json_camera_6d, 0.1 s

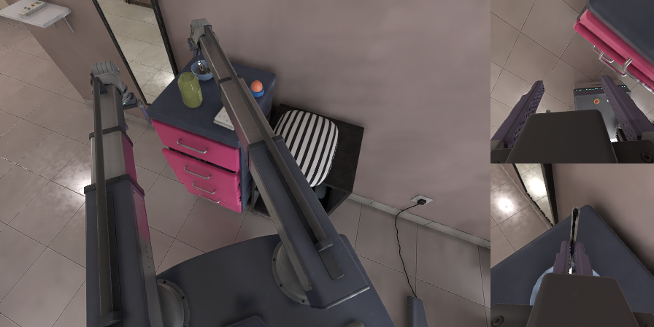R -231 -520 1058, -27 -9 96, 90 -36 22, 6. L -432 -158 900, 0 52 85, 95 -26 16, 80. Camera 708, 0 -52 -85
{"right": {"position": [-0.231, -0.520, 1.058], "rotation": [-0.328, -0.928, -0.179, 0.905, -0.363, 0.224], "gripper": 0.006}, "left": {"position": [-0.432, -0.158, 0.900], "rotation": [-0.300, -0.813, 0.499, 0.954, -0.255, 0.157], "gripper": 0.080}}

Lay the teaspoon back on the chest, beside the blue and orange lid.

{"right": {"position": [-0.231, -0.528, 1.056], "rotation": [-0.340, -0.915, -0.219, 0.892, -0.387, 0.235], "gripper": 0.000}, "left": {"position": [-0.432, -0.158, 0.900], "rotation": [-0.300, -0.813, 0.499, 0.954, -0.255, 0.157], "gripper": 0.080}}
